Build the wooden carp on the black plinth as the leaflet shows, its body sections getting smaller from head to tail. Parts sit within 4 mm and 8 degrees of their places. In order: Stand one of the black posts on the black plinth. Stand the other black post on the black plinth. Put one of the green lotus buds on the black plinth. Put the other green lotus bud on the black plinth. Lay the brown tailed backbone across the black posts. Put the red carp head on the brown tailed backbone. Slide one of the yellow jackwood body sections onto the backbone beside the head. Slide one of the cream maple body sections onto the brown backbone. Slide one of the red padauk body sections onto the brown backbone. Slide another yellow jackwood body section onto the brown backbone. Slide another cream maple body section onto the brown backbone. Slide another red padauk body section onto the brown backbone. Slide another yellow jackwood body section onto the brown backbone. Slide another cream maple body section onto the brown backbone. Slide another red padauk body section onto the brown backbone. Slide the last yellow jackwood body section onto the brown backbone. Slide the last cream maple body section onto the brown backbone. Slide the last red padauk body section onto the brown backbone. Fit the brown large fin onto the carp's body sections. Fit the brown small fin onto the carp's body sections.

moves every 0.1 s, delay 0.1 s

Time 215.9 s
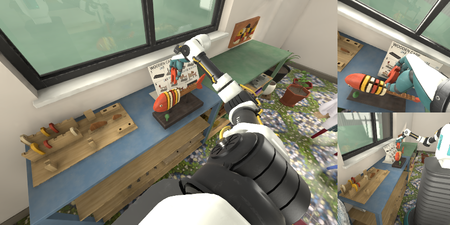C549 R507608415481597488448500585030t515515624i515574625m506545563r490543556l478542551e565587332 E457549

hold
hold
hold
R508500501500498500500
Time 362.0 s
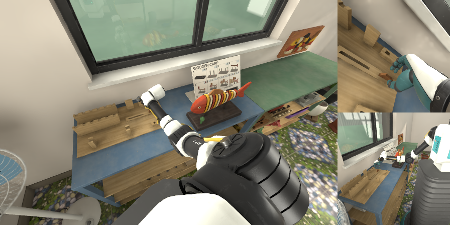C549 R470667411500600500459500591030t515524624i524569625m507569626r490540566l479539559e513617317 E457549

R500521498t500505500i500496500m500494499
R500517499t500504500i500496500m500494499
R501510499t500504500i500496500m500495500
Rt500504500i500496500m500496500
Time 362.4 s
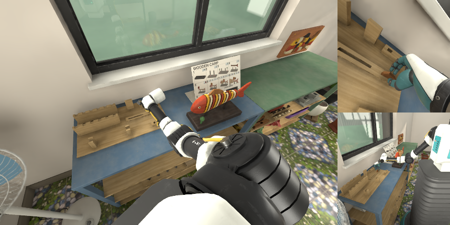C549 R470674411499600500460500592018t515530624i524564625m507562625r490540566l479539559e512617316 E457549

Rt500504500i500496500m500495500
R500498498t500504500i500496500m500495500
Rt499504500i500495500m500495500
Rt499500500i500495500m499500500
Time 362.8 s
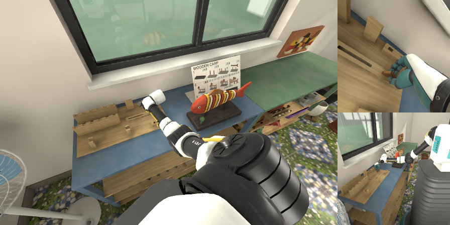C549 R470675412499600500460499592008t516534624i524559625m507556625r490540566l479539559e512617316 E457549

Ri500495500
Ri499495500m500500499
Rt500504499i499499499m500498499
Rt501509498i499498499m500496499r500500499l500500499
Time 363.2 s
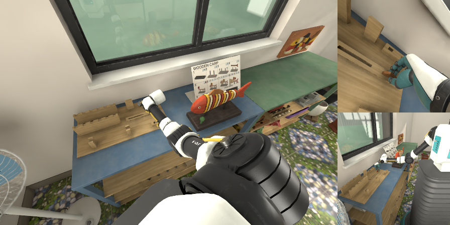C549 R470675411499600500460499592007t515533625i524554626m506556625r490540566l479539559e512617316 E457549

Rt502513496i499497498m500495498r500500497l501500497
Rt501511497i499496498
Ri499495498m499494497r500500497l501501497
Rl501499499
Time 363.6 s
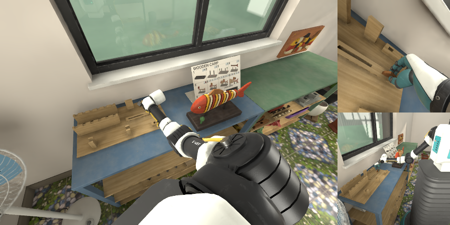C549 R470675411499600500460499592004t515536624i524555625m507555625r490540563l479539557e512617316 E457549

hold
hold
hold
Rl501499501
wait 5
R500489499
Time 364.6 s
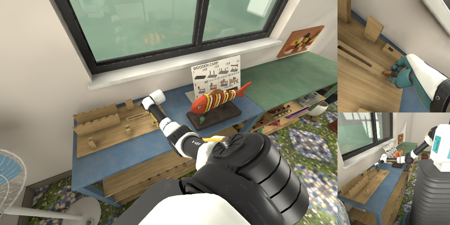C549 R470675411499600500460499592004t515536624i524555625m506555625r490540562l480537557e512617316 E457549

R500479499
R500467499
R500461498
R500452499
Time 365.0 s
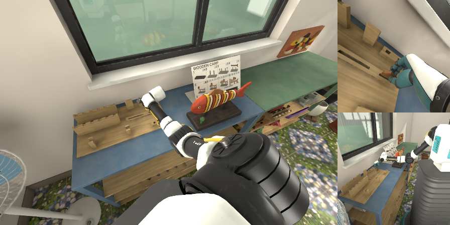C549 R470667411499600501460499592004t515536624i524555625m506555625r490540562l480537557e514617316 E457549

R501445499
R501440499
R502439499500499500500
R502440499
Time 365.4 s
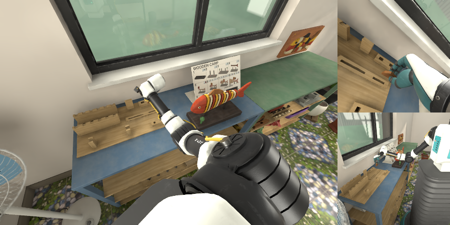C549 R470647411499600501460499592004t515536624i524555625m506555625r490540562l480537557e516616318 E457549

R502439499
R503440499499498500500
R506441499500497500500
R515447500500493500500
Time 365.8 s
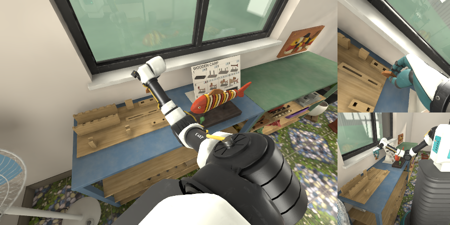C549 R472625412499600501458499591004t515536624i524555625m506555625r490540562l480537557e516611324 E457549

R522457499500490500500
R525471500499489499500
R521485500499491500500
R512494499
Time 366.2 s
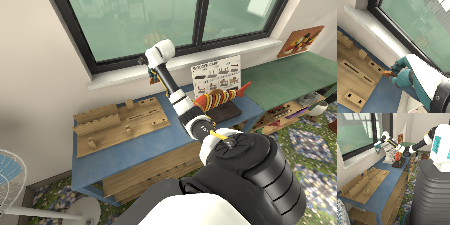C549 R479611412500600500448500585004t515536624i524555625m506555625r490540562l480537557e523605331 E457549

R505497498500498500500
R500498498
hold
hold
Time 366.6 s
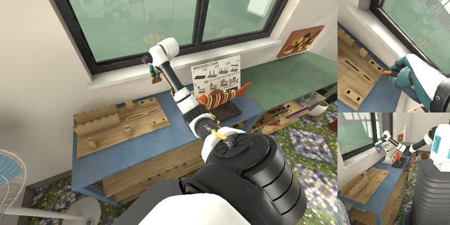C549 R481611412500600500445500584004t515536624i524555625m506555625r490540562l480537557e527603332 E457549

B499498497
B497493490
B493486480
B490478469
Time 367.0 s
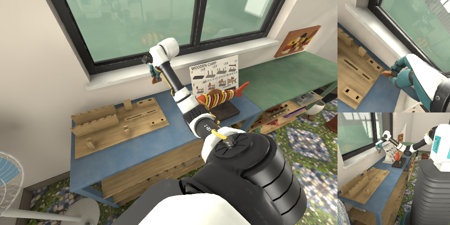C549 R482611412500600500445500584004t515536624i524555625m506555625r490540562l480537557e527603332 E457549

B487472460
B484467452
B482464449
B481463447
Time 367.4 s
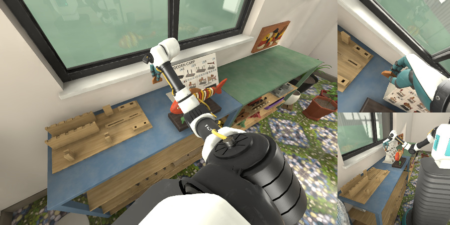C549 R482611412500600500445500584004t515536624i524555625m506555625r490540562l480537557e525603331 E457549

B482464447
B483467451
B485470457
B488476465
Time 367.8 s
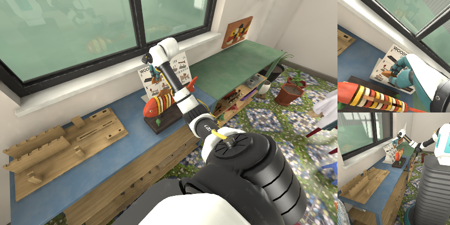C549 R481611412500600500445500584004t515536624i524555625m506555625r490540562l480537557e523603331 E457549

B492483475
B496491486
hold
hold
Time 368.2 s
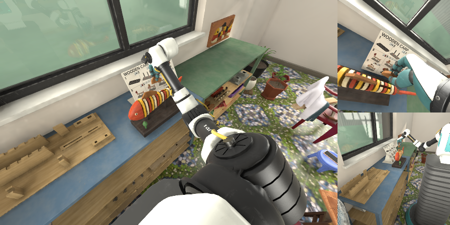C549 R480610411499600500445499584004t515536624i524555625m506555625r490540562l480537557e525604331 E457549

hold
hold
hold
hold
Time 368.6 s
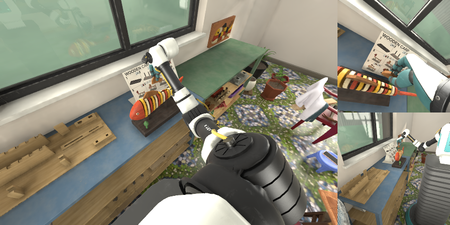C549 R481611412500600500445500584004t515536624i524555625m506555625r490540562l480537557e528603332 E457549

hold
hold
hold
R505502499500497499500
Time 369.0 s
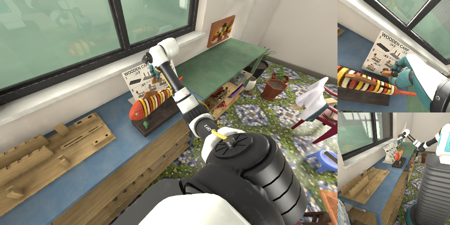C549 R481611412500600500445500584004t515536624i524555625m506555625r490540562l480537557e527603332 E457549

R511507500499493499500
R518512500499489499500
R521515500499488500500
R522518500500489504500
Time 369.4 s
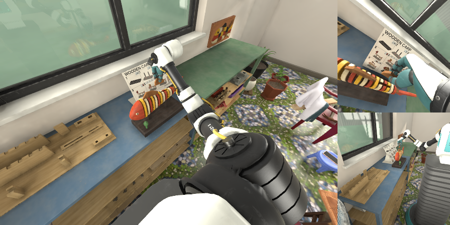C549 R486614412501600499437501578004t515536624i524555625m506555625r490540562l480537557e532603332 E457549

R519518501501491510500
R514516500502495514500
R510514499503499516500
R507511499502501516500
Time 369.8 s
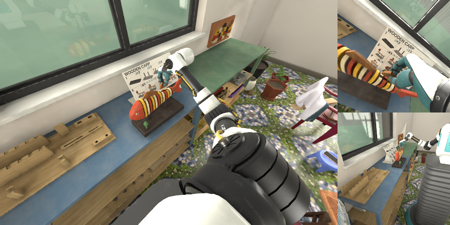C549 R492622413489599500430492571004t515536624i524555625m506555625r490540562l480537557e548601330 E457549

R505508499502501514500
R502504499501501509500
hold
R499499499
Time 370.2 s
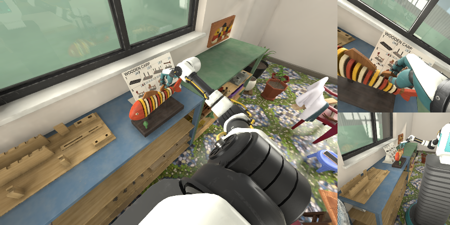C549 R493625413474596502433480572004t515536624i524555625m506555625r490540562l480537557e561599327 E457549

R500499499501500501500
R500499499
hold
hold
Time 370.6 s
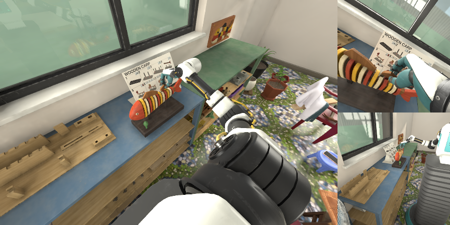C549 R493625414472596503434479572004t515536624i524555625m506555625r490540562l480537557e562599327 E457549

R500501499
R500503499
R500504499499500499500
R500503499
R500501498
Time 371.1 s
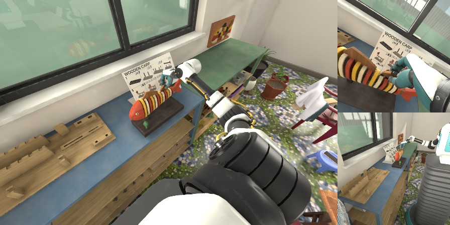C549 R493626414473596503434479572004t515536624i524555625m506555625r490540562l480537557e561599326 E457549

R501500496
R502500495
R502500496
R500501500496499496500
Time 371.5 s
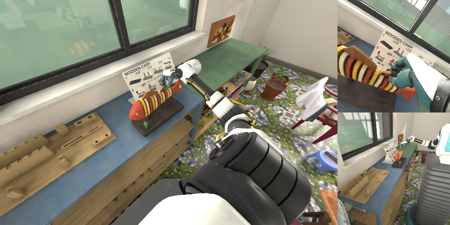C549 R494627413473596502434480572004t515536624i524555625m506554625r490540562l480537557e562599326 E457549

R497502503492498492500
R492503505489497488500
R490503505489496485500
R491502501495497486500
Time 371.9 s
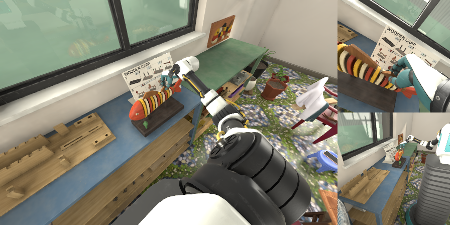C549 R493628414481598494431491572004t515536624i524555625m506554625r490540562l480537557e553601329 E457549

R493502497502499488500
R497502494508500490500
R497501494508500491500
R498500496506500494500
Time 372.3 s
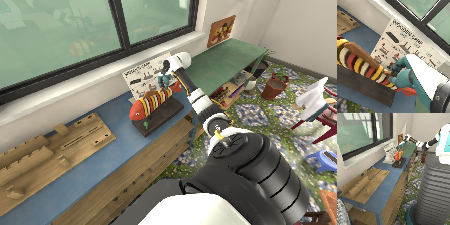C549 R492630414498600492429504570004t515536624i524555625m506554625r490540562l480537557e542603331 E457549

hold
R499499499
hold
hold
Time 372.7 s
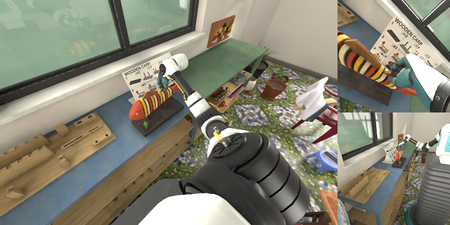C549 R491631413503600497429504571004t515536624i524555625m506554625r490540562l480537557e540605330 E457549

hold
R500498498t501506499i499497499m500497499
R500497498t500501500i500499500m500499500
Rt500498500i500502500m500502500
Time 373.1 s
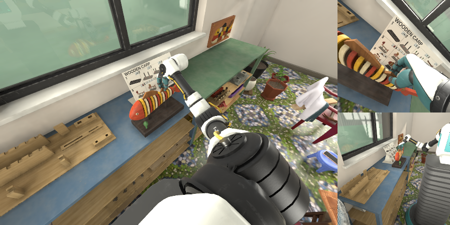C549 R491631413503600497429504570004t515535625i524555625m506554625r490540562l480537557e540605330 E457549

R500495499t500496500i500504500m500504500
R500487498t500491499i501511500m500511499r500500501l500500501
R500477497t500480499i500518500m500520500r500500502
R502467489t500478500i500524500m500522501l499501502
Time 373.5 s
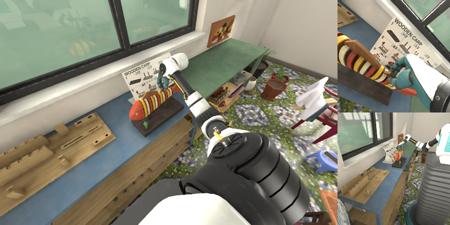C549 R491629413503600497429504570014t515531625i524560625m506560625r490540562l480537557e540605330 E457549

R503461481m500518500r500500502
R505459473r500500502l500501502
R505459470l500501501
R505462470i500501500
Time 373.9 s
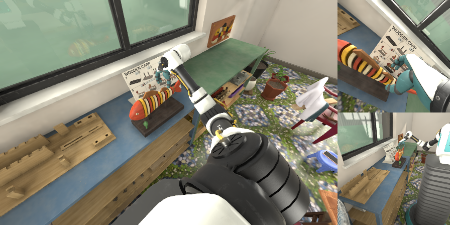C549 R492616408503600498429504571059t514510625i524583625m506583625r490540565l479538559e546602331 E457549

R504465472
R503472477r500500501
R502479483
R501488490
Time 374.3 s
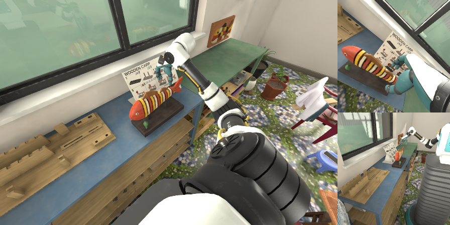C549 R494604398503600498429503571060t515509625i524584625m506584625r490540566l479539559e556596332 E457549

R500493496
R499497499
hold
hold
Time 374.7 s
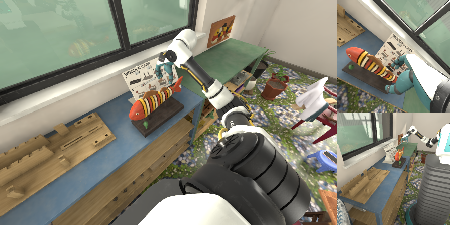C549 R494601396503600497429504571060t515509625i524584625m506584625r490540566l479539559e559593332 E457549

hold
hold
hold
hold
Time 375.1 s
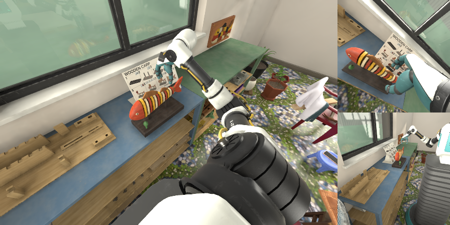C549 R494601396503600497429504570060t515509625i524584625m506584625r490540566l479539559e558593332 E457549

hold
hold
hold
hold
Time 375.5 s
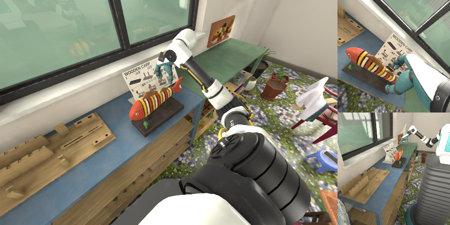C549 R494601396503600497429504570060t515509625i524584625m506584625r490540566l479539559e558593332 E457549

done
